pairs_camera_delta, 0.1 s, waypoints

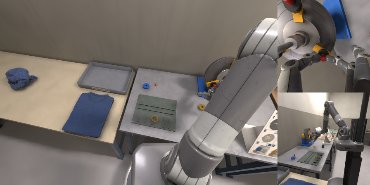R 501 -42 833, 17 -43 89, -57 69 45, 12, tips 0 -20 158, 30 95 177, 0 15 159, -30 105 172. Base. Head 0 54. Camera 1694, 0 -59 -81

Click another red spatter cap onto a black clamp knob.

position x=+0 y=+0 z=+0 grip=-12 thumb thumb_x=+0 thumb_y=+2 thumb_z=-1 index index_x=+0 index_y=+1 index_z=-1 middle middle_x=+0 middle_y=-5 middle_z=-3 ring ring_x=+0 ring_y=+4 ring_z=-3 | base forward=+1 left=+0 turn_left=-0.1
